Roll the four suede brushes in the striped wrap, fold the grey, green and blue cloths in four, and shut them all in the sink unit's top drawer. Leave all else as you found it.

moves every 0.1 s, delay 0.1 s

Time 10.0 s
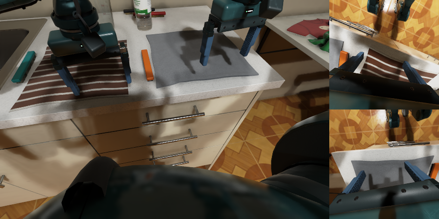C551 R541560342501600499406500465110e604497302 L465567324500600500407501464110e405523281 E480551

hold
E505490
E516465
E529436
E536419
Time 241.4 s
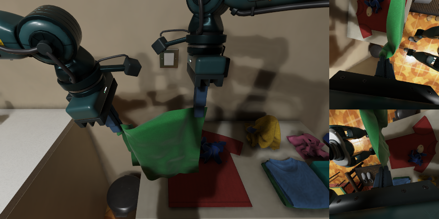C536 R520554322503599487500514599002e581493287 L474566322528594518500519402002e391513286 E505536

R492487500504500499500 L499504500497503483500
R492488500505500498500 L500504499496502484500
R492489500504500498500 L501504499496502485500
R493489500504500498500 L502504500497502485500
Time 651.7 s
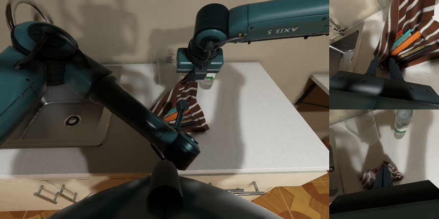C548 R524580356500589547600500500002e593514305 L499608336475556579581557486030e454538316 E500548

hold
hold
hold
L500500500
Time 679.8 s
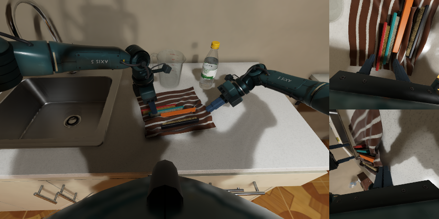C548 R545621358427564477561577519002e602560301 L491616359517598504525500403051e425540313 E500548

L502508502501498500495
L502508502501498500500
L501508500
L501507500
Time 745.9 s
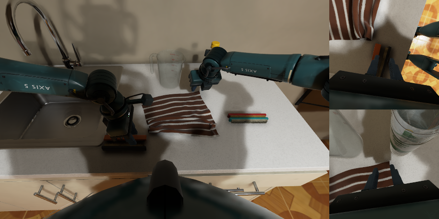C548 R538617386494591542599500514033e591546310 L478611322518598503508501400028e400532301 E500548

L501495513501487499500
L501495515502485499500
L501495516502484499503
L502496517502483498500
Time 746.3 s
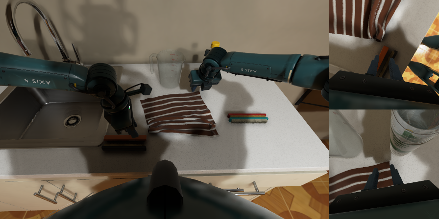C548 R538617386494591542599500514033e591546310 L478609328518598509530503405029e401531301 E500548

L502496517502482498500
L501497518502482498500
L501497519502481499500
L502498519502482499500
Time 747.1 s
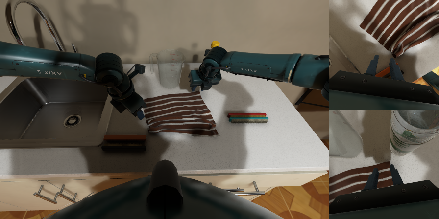C548 R538617386494591542599500514033e591545310 L479607345514596524577505437031e406530304 E500548

L503501520502484499500
R499501501 L503502522502483499500
L503503523502483498500
L503503524502483498500
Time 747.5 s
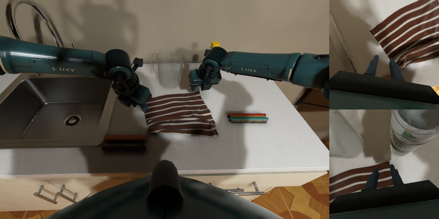C548 R538617386494591542599500514033e590545311 L480608355509595530591504459031e411532308 E500548

R499500500 L503503524502482499500
R498500501 L504504523503482499500
R498501501 L504505523503483498500
R498501501 L503505522502485498500
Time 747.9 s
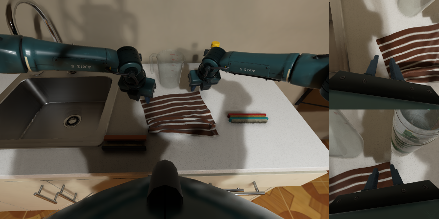C548 R537617387494591542599500514033e589546311 L481609364503594534598504482031e419535311 E500548

L503506520502486499500
R499501501 L503506518502487499500
R498501501 L503506515501489499500e517502505
R497501501 L502507512501491499500e514503504
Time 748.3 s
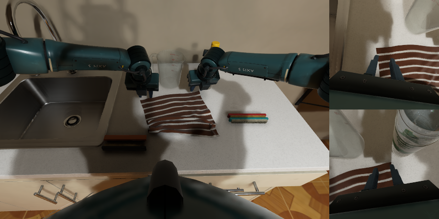C548 R537618387494591542599500514033e589546311 L483612372497593536600502503031e426537313 E500548

R498501501 L502507510501493499500
R498503501 L501510507501494500500
R497504502 L502512506501495500500
R498503502 L501512505501496500500
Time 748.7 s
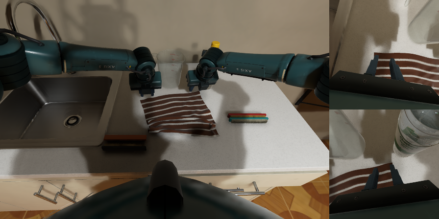C548 R535619388494591542599500514033e587547312 L483616377494593536599501515031e431540315 E500548

R499502501 L501509504501497500500
R499501500 L501505502
L500502500
hold
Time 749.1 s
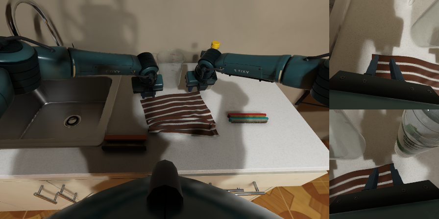C548 R535619388494591542599500514033e587547312 L484619378493593537598501518031e432542315 E500548

hold
R500502500 L499502501
R500504500 L499505502
R500506500 L498506502
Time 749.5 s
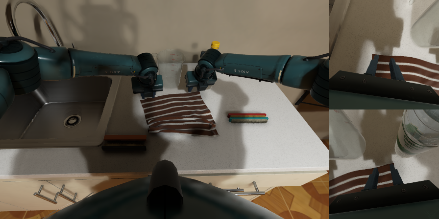C548 R535620388494591542599500514033e587548312 L483620378493593537598501518031e432543315 E500548

R500507500 L498506502
R500506500 L499506501
R500505500 L500506500
R500504500 L500505500
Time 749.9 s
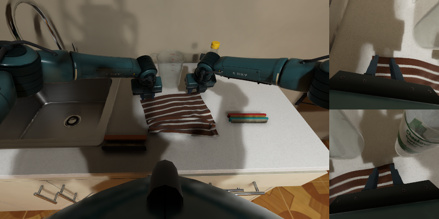C548 R535623388494591542599500514033e586549312 L483622379493593537598501517031e433544315 E500548

R500503500 L500504500
R500503500 L500503500
R500503500 L500502500
hold
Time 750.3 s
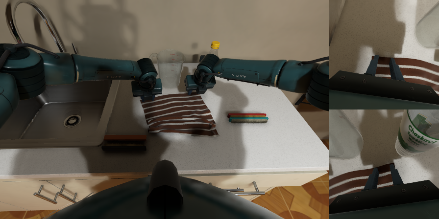C548 R535624388494591542599500514033e586550312 L483624379493593537598501518031e433545315 E500548

hold
hold
R500501500
R500502500
hold
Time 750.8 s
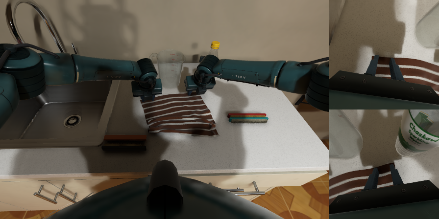C548 R535625388494591542599500514033e586550312 L483624379493593537598501518031e433545315 E500548

R500501500500500500497
R500501500500500500508
R500501500500500500490
hold
R501501501500500500506
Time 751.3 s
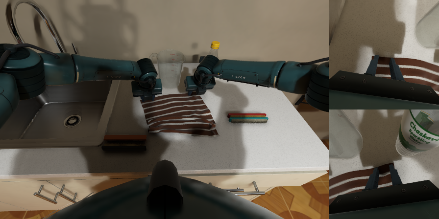C548 R535625388494591542599500514022e586550312 L483624379493593537598500518031e433545315 E500548

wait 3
R500502500
R500503500
hold
hold
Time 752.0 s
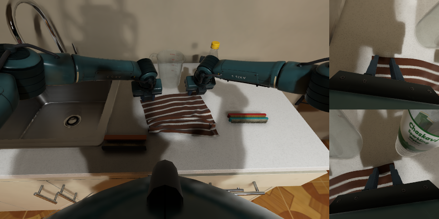C548 R535625388494590542599500514031e586550312 L483624379493593537598500518031e433545315 E500548

L500502501
R500503500500500500493 L500502501500500500493
R499503500 L501502500
R499503500499500500493
R499503500 L501502500499500500494
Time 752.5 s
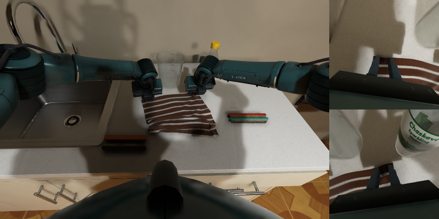C548 R535625388494591542599500514019e585550312 L483624379493593537598500517020e433545315 E500548

R499503500500500500495
R498503500 L501502501500500500495
R499503500499500500495 L502502500
R499503500 L502502500500500500495
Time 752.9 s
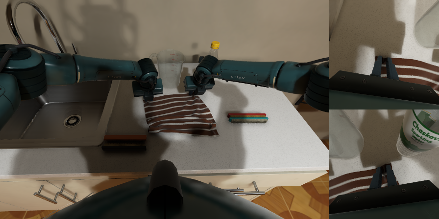C548 R534625388494591542599500514009e585550312 L484624379493593537598500517010e434545315 E500548

R499503500500500500497
R499503500 L500502501499500500497
R500503501500500500497 L500502500
R500503501 L500502500500499501497
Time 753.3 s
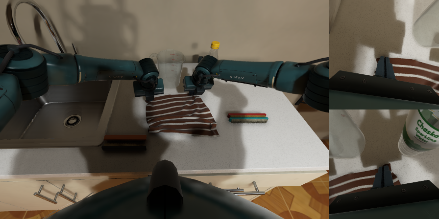C548 R533625388493590542599501514002e585550312 L485624379494593537599500517002e434545315 E500548

hold
hold
L498502501500500500504
R501503500499500499504
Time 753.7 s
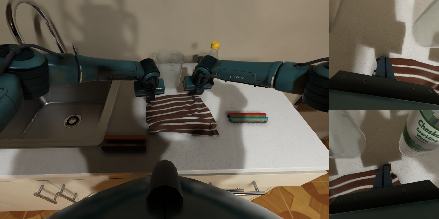C548 R533625388493590542599501514002e585550312 L485624379494593537598500518001e435545315 E500548

hold
hold
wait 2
R501500499 L499499500
R501496498 L499496499500500501500
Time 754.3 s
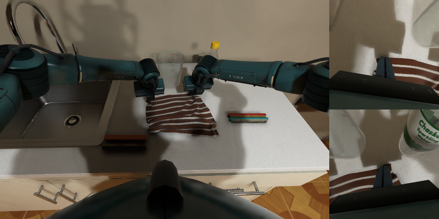C548 R533625387494591542599500514002e585550312 L485624379494593537598500518001e434545315 E500548

R501491497499499500500 L500492498501500501500
R501487496 L500489497
R501486495 L501488496501501500500
R501485494500499499500 L502487496501501500500
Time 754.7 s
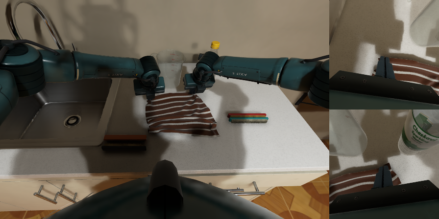C548 R533619385493591541599501516002e587547312 L486619377494592539599500517001e433542315 E500548

R501484493 L502485496501501501500
R501483492499500500500 L503483494501501501500
R501481489499501500500 L503481492502501500500
R503477487501502500500 L503478490501502500500
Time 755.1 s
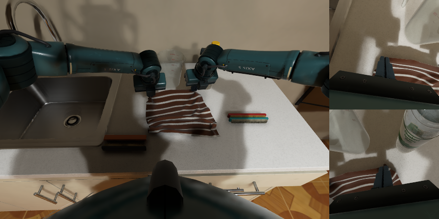C548 R534611381494591541599500515002e591543310 L487611374494591541599500515001e431538314 E500548

R504474484501502500500e515481493 L504474487501502500500e496492500
R505471481501502500500 L506471486501502500500e494480497
R506470479501503500500 L505470485501503500500e495474496
R506470479501503500500 L505469483501503500500
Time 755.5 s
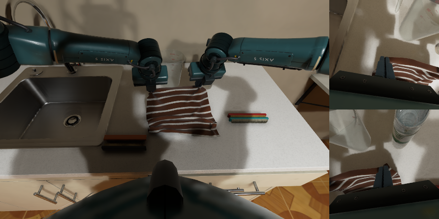C548 R536599374495590543599500512002e598534306 L489599369495590543599500512001e428529313 E500548

R506470478500503500500 L505470482500503500500
R506469479500503500500 L506469483500503500500
R506469480500502500500 L506469483
R506471480499502500500 L505471483500502501500
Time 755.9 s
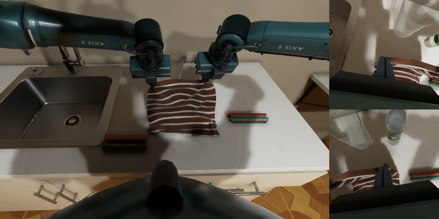C548 R539585364497590544600500508002e605528301 L492585361497590544600500508001e425521311 E500548

R506471480499502500500 L505471484
R506471480499502500500 L506471483499501500500
R506471480 L506471483499501500500
R506470480499501500500 L506470482499502500500
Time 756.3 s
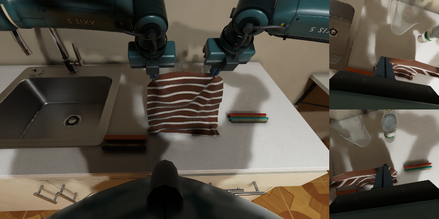C548 R542570354498590543600500505002e610522296 L495570352497590543600500505001e424514308 E500548

R506471480499502500500 L506471482498502500500e501481493
R506473480498502500500 L506472483
R505475481498501500500 L506475483499501500500
R505476481498501500500e505487489 L505477483498501500500
